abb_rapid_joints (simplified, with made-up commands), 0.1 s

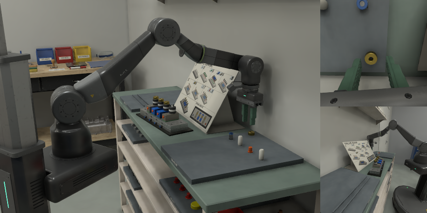R joints 35 64 41 0 75 -6, 595 -454 80, -1 1 -100, 49 87 0, 39. Torso joints 492. Base. Camera -715 -1007 548, 76 58 -28, 60 -80 -3
MoveAbsJ [34.9,63.8,41.4,0.0,75.3,-5.7], v10, fine, tool0;
g_MoveTo 38.9;
Set_torso [492.5];
Set_base [0.0,0.0,0.0];

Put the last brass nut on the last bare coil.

MoveAbsJ [35.4,66.1,38.1,0.2,75.8,-9.7], v150, fine, tool0;
Set_base [-0.1,-0.2,0.0];
